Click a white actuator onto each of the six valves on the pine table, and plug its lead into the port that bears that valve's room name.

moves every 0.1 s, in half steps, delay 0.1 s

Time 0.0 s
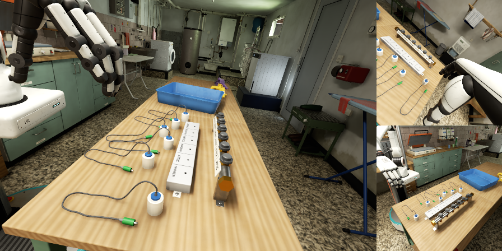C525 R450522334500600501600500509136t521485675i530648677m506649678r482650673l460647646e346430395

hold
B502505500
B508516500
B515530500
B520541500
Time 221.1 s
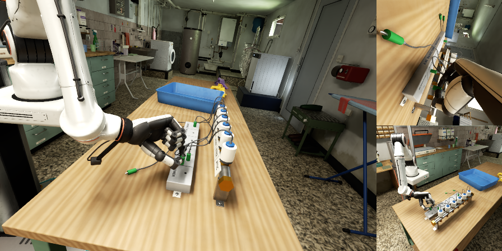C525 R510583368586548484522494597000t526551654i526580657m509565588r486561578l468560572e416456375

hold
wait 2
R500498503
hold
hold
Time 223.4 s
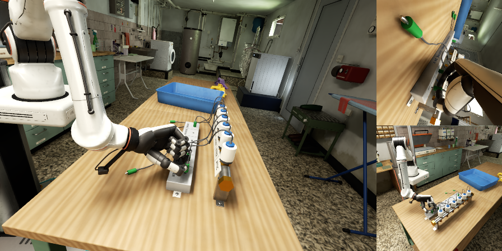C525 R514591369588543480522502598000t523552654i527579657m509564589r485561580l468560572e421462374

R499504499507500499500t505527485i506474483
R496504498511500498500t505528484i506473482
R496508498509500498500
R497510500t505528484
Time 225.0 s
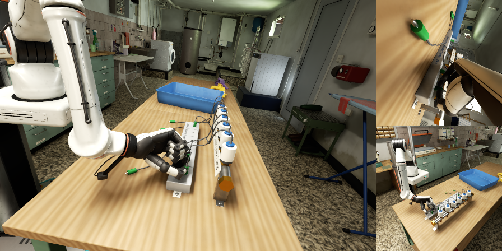C525 R513593368588543482522496598000t521553654i526580657m509564589r485561580l468560572e422465371

hold
R500502500t504515493i503485492
R500500500t499500500i500499500l500500501
Rt500499500i500501500l500500501
R500500500t500498500i500502500l501500500
Rt500498500i500502500l501500500
Rt500497500i499502500
Rt501491500i498510499m500498506r501497504l501497503
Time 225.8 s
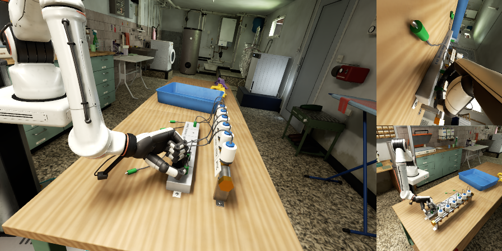C525 R513593368588544482522496598002t521550654i526582657m509564589r485561580l468560573e422465371

Rt502489501i498513499m500497510r500498504l500499505
Rt503494500i499509499m500497511r500497509l501497507
Rt502498500i500502500m499500509r500499507l501499504
Rm499501506r500500505l501500503
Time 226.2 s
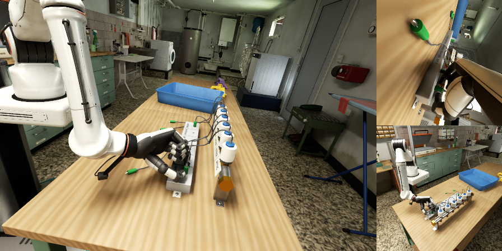C525 R513594368588544482522496598016t523540655i524594656m509561599r485558585l468558578e423465371

Rr500500503l501500502
Ri500499500m500500502r500500503l501500502
R483492505r500500503l500500502
R460482509r500500502l500500502
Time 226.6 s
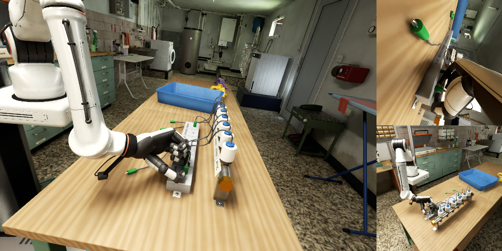C525 R513594368588544482522496598016t524540654i524593657m509562604r486558591l469557582e423465371

R444466521508498503500
R440452538519494510500r500499501l501499501
R448452559529486517500l501499501
R460460578537478523500
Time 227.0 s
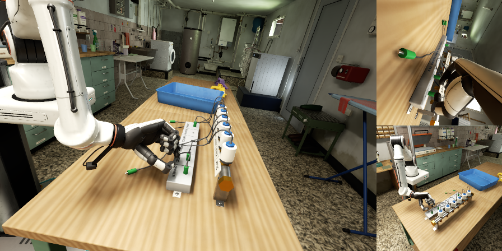C525 R501586375586549489519488597015t524540654i524593657m509561605r486557594l469556584e414456374

R474472591537470529500
R482480594531464531500
R486488596525460534500
R490494597521456538500
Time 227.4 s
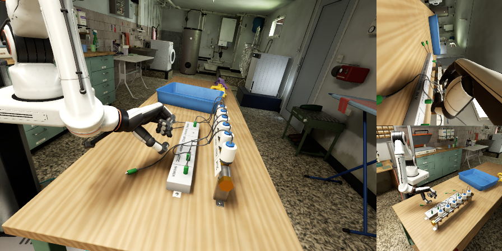C525 R495581396572566520503467594015t524540654i524593657m509561605r486557594l470556584e416453379

R495498596512454540500
R497500596505454541500
R497500596498454540500
R498504593492454539500
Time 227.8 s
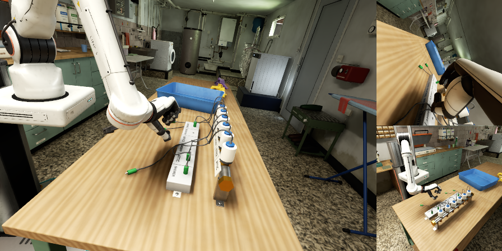C525 R492582418539581544484459590015t524540654i524593657m509561605r486557594l470556584e426457389

R499506589484456539500
R499508589478456536500
R498508588473460532500
R499512586466462531500
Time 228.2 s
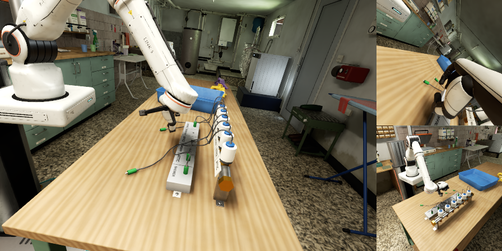C525 R490584437499592538464464586015t524540654i524593657m509561605r486557594l470556584e437463404

R499514584462466526500
R498518582456468523500
R496522573454472517500
R495526563455478513500
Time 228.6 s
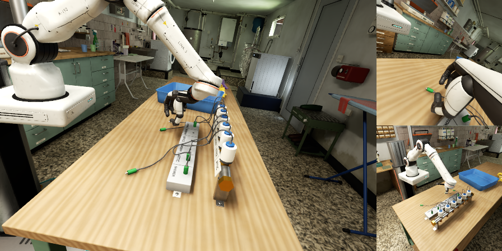C525 R488588451476597509449479584015t524540654i524593657m509561605r486557594l470556584e443470418

R495526542463486509500
R494524524471492507500
R497516508484496503500
hold
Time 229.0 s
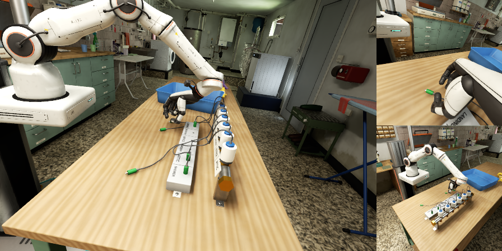C525 R487594460467591476439499579015t524540654i524593657m509561605r486557594l470556584e447480434

hold
hold
hold
hold
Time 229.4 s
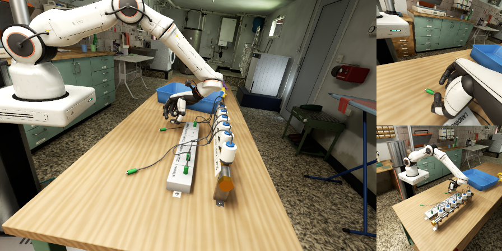C525 R487594460468591475439500579015t524540654i524593657m509561605r486557594l470556584e447480434

hold
R497498497
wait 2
R488522489500502500500
R478542482500504500500
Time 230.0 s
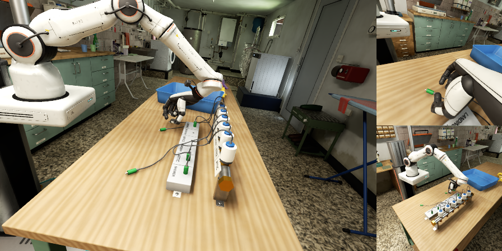C525 R487594460468591475439500579015t524540654i524593657m509561605r486557594l470556584e447480433

R478550482500504500500
R482544486
R486534491500502500500
R492524494
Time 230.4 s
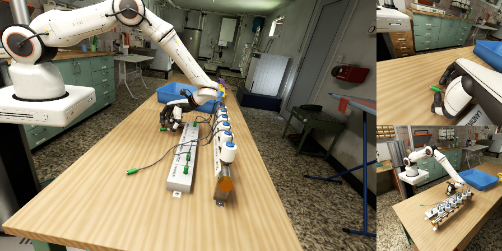C525 R482605456466591476441500581015t524540654i524593657m509561605r486557594l470556584e449483432

R495512497
hold
Rt500502500i500499500r500500499
Rt500505499i500496499m500500496r500501496l501500497
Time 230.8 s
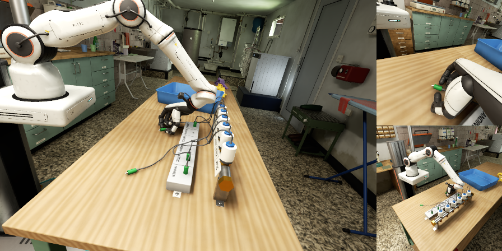C525 R482607456467591476442500581015t524540654i525592656m509561605r486557594l470556584e449483432

R496506498500500500500t501508498i501493498m500500495r500500496l501501496
R496502498i501493498m500500495r500500496
R497500500t500506499i501495499m500500495r500500496l501501496
R499498499t500504500i501496500m500500496r500500496
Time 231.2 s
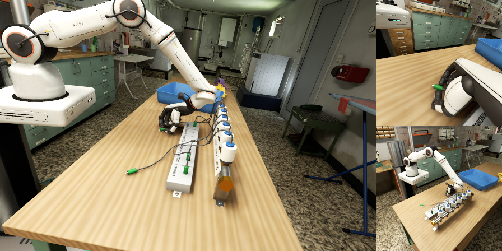C525 R482607456467591476442500581004t526548652i526585653m509561598r486557589l470557580e449483432

Rt499504500i500496500m500500496r500501496l500501497
Rt500504500i500496500m500500496r500501496l500501497
R497498500t500502500i500498500m500500496r500501496l500501497
Rt500501501i500499501m500501496r500501496l500501497
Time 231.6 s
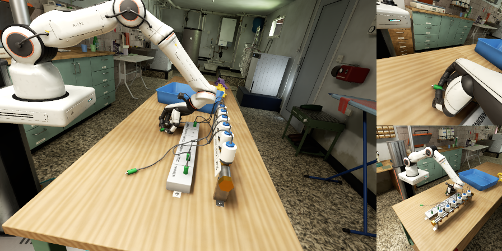C525 R482607456467591476442500581000t525551652i526583654m509561593r486558584l470558575e449483432

Rl500501497
R499498499i500498500m500502498r499502498
R499494499t500503500
R499490499t500504499i501497499r499502499
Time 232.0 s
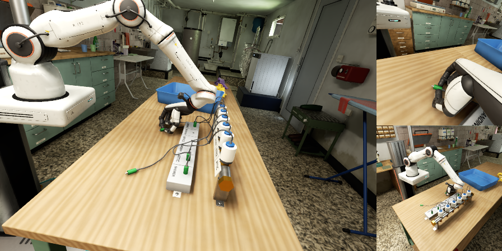C525 R482606456467591476442500581001t525551653i526582655m509563590r486560580l469559573e449483432

R499484499t500502499i500498499
R499476499t500502499i500497499
R497470500
R497468500
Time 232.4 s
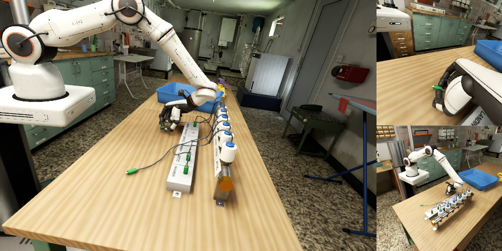C525 R482602456467591476442500581000t525551653i526582656m509564590r485560580l469559572e447479432

R499478499l501500501
Rt500503499m500500501
hold
hold
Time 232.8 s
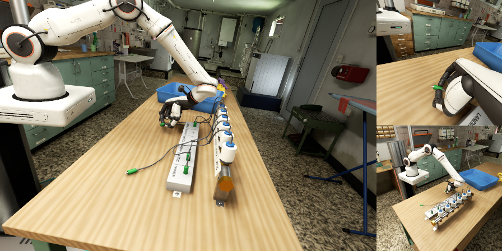C525 R482599456467591476442500581000t525551653i526582656m509564590r485561580l469559573e446478431

R505474503506500495500t501504499i501496499
R514448509515502490500t501506498i501494497
R522422513525506483500t501508497i502492496
R528412510535510479500m500500499
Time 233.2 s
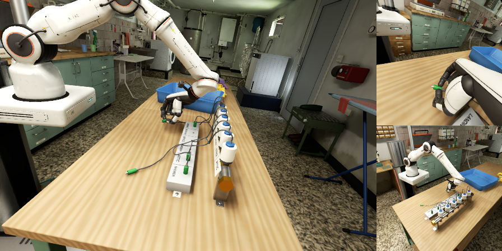C525 R484592458472595483442497582000t525552653i526582656m509564590r485561580l469559573e444474430

R531408505544514474500t501509496i502491495l500500499
R533416498548516473500t501511495i501489494r500501499
R534424493551520470500t502513494i502488494
R533436489550522469500t502515493i502486493
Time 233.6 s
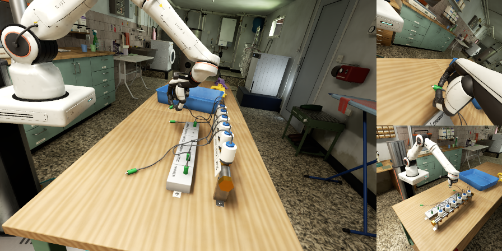C525 R494572461495597522450478584000t525553653i526581655m509564590r486561580l469559572e433457419

R531448483546524467500t502516492i503485492
R530458479544528466500
R527466476540532464500t502517492i503484492
R527472473536536462500
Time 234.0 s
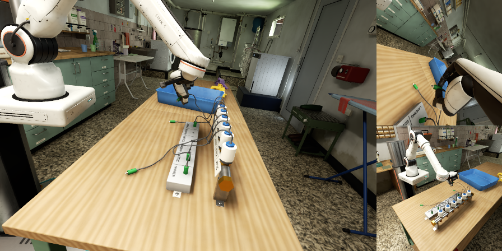C525 R502561459526583549460463584000t525553654i526581655m509564590r486561580l469559572e425450410

R524478470529540461500
R523486466522542462500
R524494460514544461500
R524502457505546461500
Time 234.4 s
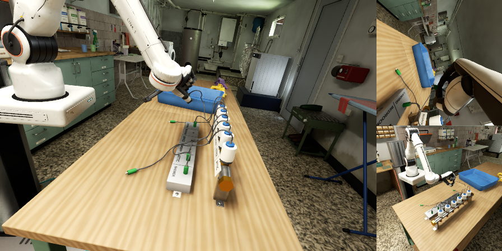C525 R509557453559564550473458586000t525553654i526581656m509564590r486561580l469559572e420447406

R521512452495548461500
R517522444486550464500
R514534437478548469500
R510548430472546477500
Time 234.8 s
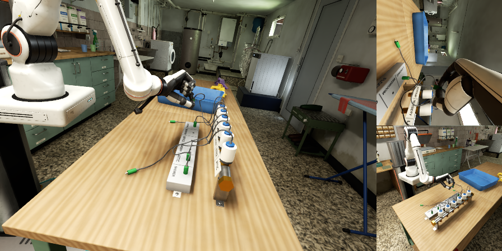C525 R516560439587545520495467594000t525553654i526581656m509563590r486561580l469559572e417445405

R503560428470540487500
R496568429471534494500
R491568436474528501500
R489566443480524505500
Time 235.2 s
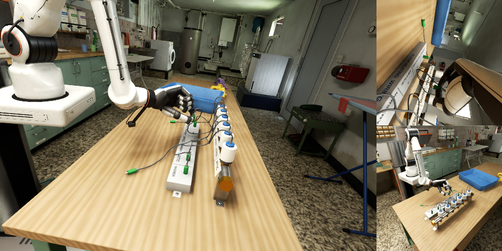C525 R516575420591538483522490597000t525553654i526581656m509563590r486561580l469559572e423449404

R490550458488516505500
R492536473494510505500
R495516486
Rt502513493i503487493m500501499r500500499
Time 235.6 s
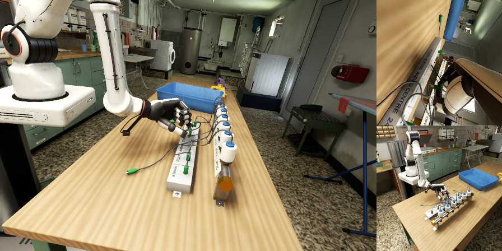C525 R514583413588539474530496595000t525553654i526581656m509563590r486561580l469559572e427453402

Rt501509496i502491496m500501498r500501498l500501499
Rt501507497i501493497
R499500501r500500499l501500500
Rm500500501
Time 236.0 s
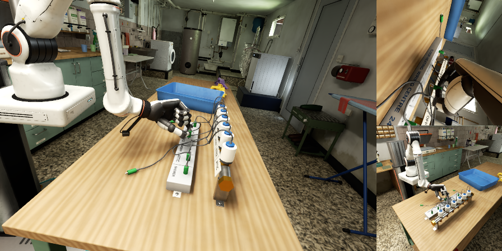C525 R514583413588539473530496595000t525553654i526581656m509564588r486562578l468560571e427453402

hold
hold
R499516493497500500500
R501532486496500498500
R504530478
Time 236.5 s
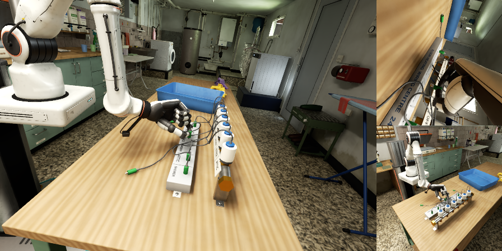C525 R514584412588539473530497595000t525553654i526581656m509564589r486561579l469560571e428454402

R507514472
R507506472t501509496i502491496r499500500
R506504476t501508497i502492497
R504504483
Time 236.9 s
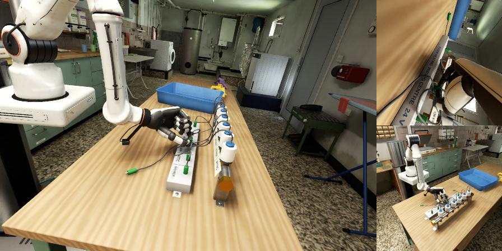C525 R516589407588538473530498595000t525553654i526581656m509564589r486561579l469560571e431459397

R500506492i501492496
R499510499t501509496
R499512501
Rt501510496i501491496
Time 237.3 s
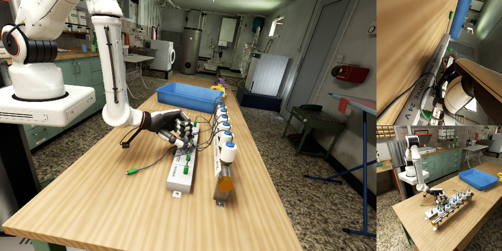C525 R517591405588538473530498595000t524553655i526581657m509565589r485561579l469560571e432460396

Rt502511495i502489495
Rt503513494i503487494
Rt503515493i503486493
Rt503517492i503484491
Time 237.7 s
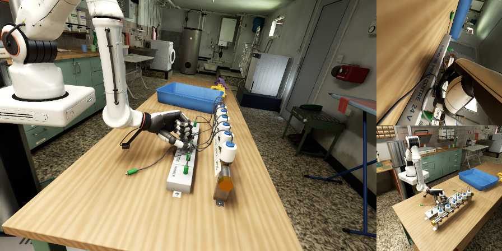C525 R517591405588538473530498595000t523553654i526581657m509565589r485561579l469560571e433461396

Rt503518491i502482490
R499504499t504522488i504479487
Rt505527484i506474483
R497504500503500500500t505528484i506473483
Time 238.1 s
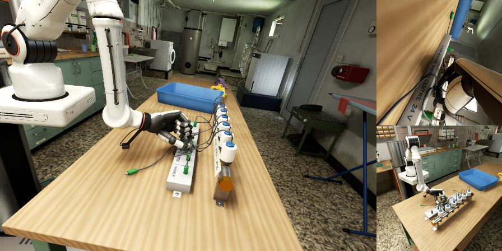C525 R517592405588538473530498595000t523553654i526581657m509565589r485561579l469560571e433461395

R497508500t505528483
R497512500i506473482
R497514500501502499500
R497514500
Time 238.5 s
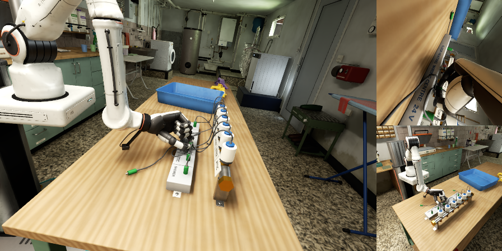C525 R517592405588538473530497595000t523554654i526581657m509565589r485561579l469560571e433462395

R497514500
R497518500
R497520500
R499520501
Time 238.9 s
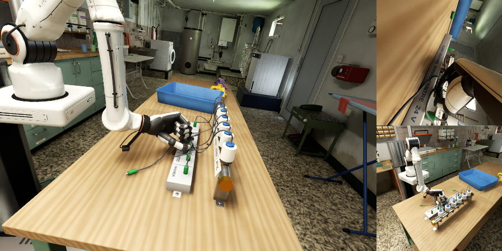C525 R517593404589537473531496595000t521554654i526581657m509565589r485561579l469560571e435464394

hold
R499516501500500503500
R497512500
R497508500
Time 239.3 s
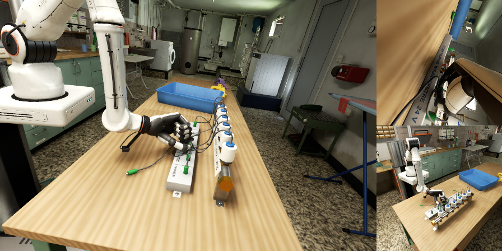C525 R517594404589538473531496595000t520554654i526581657m509565589r485561579l469560571e435464394

R499506501
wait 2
R497504500t507525486i505476484m500499501r500500501l501499502
R497500500500500500500t505510494i502489492m500498507r500500504l502497504
Rt504493500i500505498m500498512r501497510l502496507
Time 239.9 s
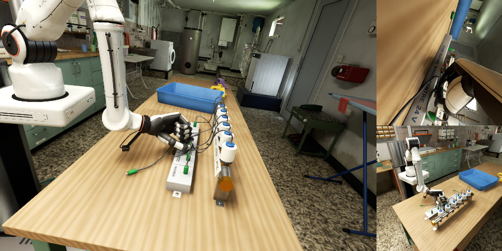C525 R517594404588538473531496595000t521554654i526581657m509564589r485561579l469559572e434463395

Rt503487503i498511500m500501510r501497511l501498510
Rt502485503i498512501m500500508l500499508
Rt501488501m500499505r500498504
Rt501493499i500502500m500499504r499499502l500500502
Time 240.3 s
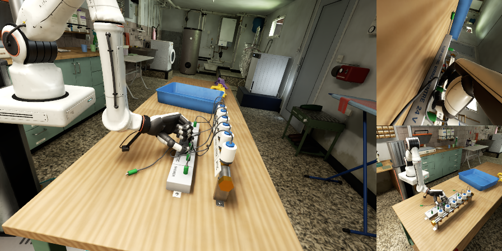C525 R516594405588538473531496595015t524541656i524592657m509563602r486558592l470555583e434463394

Rr500500502
Ri500499500
R497498500t501500500r500500501
R480490507t500502500
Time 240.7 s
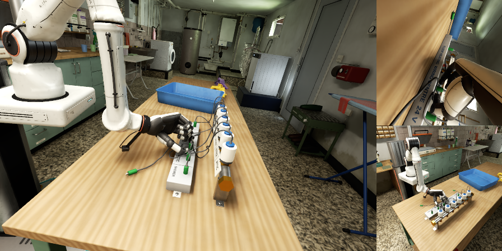C525 R516594405588538473531496595020t525536655i524593657m509562605r486557594l469556584e434463394

R455480513t500503500
R437462508515494502500t500503500
R432448496537486505500
R439450480548480511500t499502500
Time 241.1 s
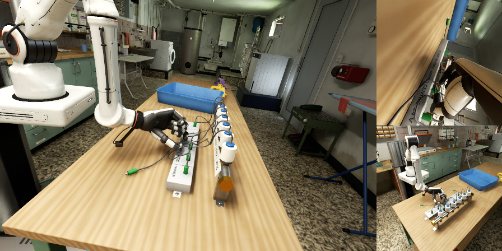C525 R506588407588542479528489595017t525539655i524593657m509562605r486557594l469556584e427457390

R449466467550474517500
R456480459543466521500
R460490455534458523500
R464494457521452527500
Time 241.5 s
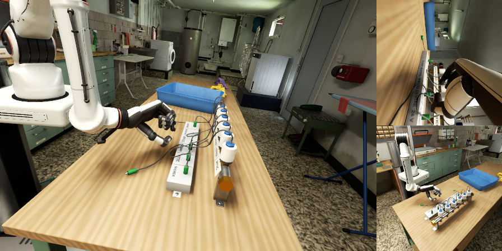C525 R496582403584553509514462591016t524541655i524593657m509562605r486557594l469556584e419456379

R470498457508448533500
R474502459495446537500
R477504462484448539500
R479504468475450538500
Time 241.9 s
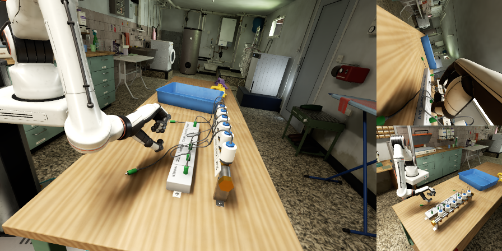C525 R487582395557570544486455588015t524541655i524593657m509562605r486557594l469556584e419461372

R483506472470454538500
R485508474465458539500
R485508474462462539500
R486508475460466539500
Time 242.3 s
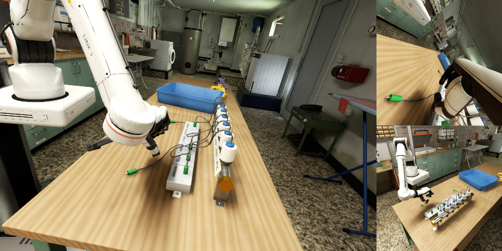C525 R481585388520590539467468589015t524541655i524593657m509562605r486557594l469556584e425463378

R487510477457466539500
R488514478454468538500
R487518479453470537500
R487520482451472535500
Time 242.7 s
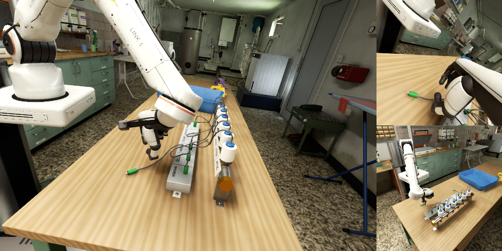C525 R477588382490598515454482587015t524541655i524593657m509562605r486557594l469556584e432466384

R488522484454474533500
R491522487459478526500
R492520491469484519500
R495514497481490512500
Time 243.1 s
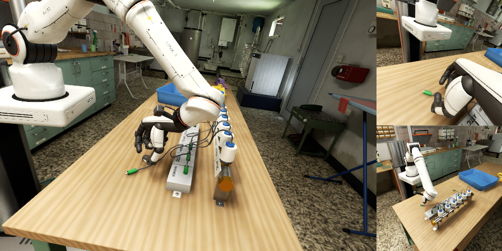C525 R473593377467592480440496580015t524541655i524593657m509562605r486557594l469556584e441473392

hold
R499498499497498500500
R500498500
hold
